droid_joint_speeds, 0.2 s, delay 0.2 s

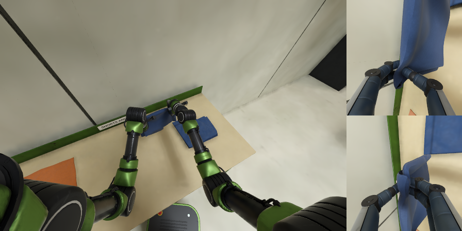R joints -23 17 85 24 -28 154, 694 76 1133, 51 33 -80, -65 -46 -60, 4, tips 0 -11 144, 12 10 145, -12 9 146. L joints -3 5 112 0 -108 33, 587 247 1133, 67 32 -67, -55 -39 -74, 3, tips 0 3 142, 12 -14 149, -12 -20 145. Torso joints 839. Base. Head 4 53. Camera 109 7 1837, 60 5 -80, 8 -100 0

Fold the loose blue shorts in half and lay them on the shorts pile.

[0.06, 0.22, -0.36, 0.35, 0.20, -0.38, 1.00, 0.000, 0.000, 0.000, 0.000, 0.000, 0.000, 0.000, 0.000, 0.000, -0.01, 0.24, -0.31, -0.03, 0.08, 0.01, 1.00, 0.000, 0.000, 0.000, 0.000, 0.000, 0.000, 0.000, 0.000, 0.000, 0.000, 0.000, 0.000, 0.00, 0.00, 0.00]
